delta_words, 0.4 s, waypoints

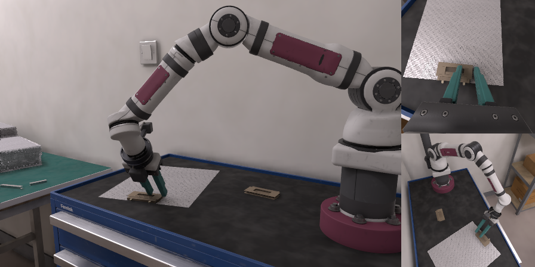R -115 306 815, 17 79 59, 96 0 -28, 28. Camera 331, 0 19 98, 100 1 0

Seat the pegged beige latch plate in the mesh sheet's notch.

R left 7 up 69 near 31 ccw 5 tipleft 4 open 16
